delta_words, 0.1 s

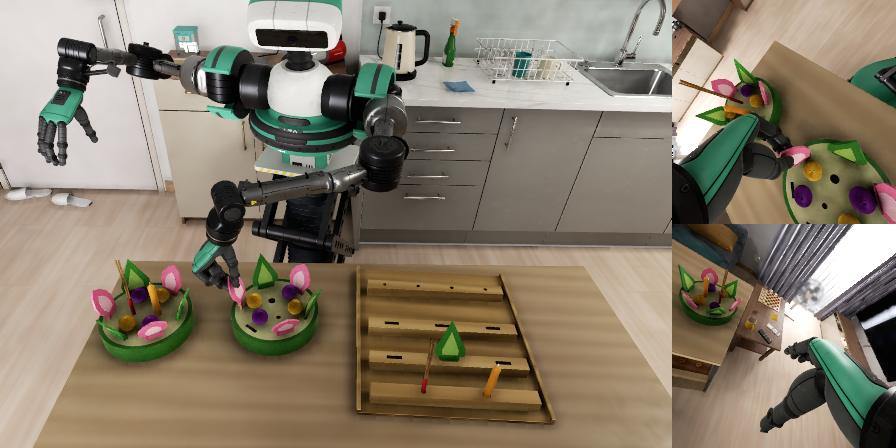R -593 538 988, 0 100 0, -26 0 -97, 96, tips 15 -12 123, 21 106 124, 4 106 125, -13 107 122, -28 104 102. L -198 699 718, 37 92 -9, 90 -38 -20, 0, tips 15 -39 125, 24 -55 125, 7 -53 125, -10 -42 57, -22 -41 52. Base. Camera 1630, 2 60 80, 100 -3 0

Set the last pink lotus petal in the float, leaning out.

R right 0 L down 9 away 1 tipaway 0t501500500i500501500m500501500r500500500l501501501 B500500500
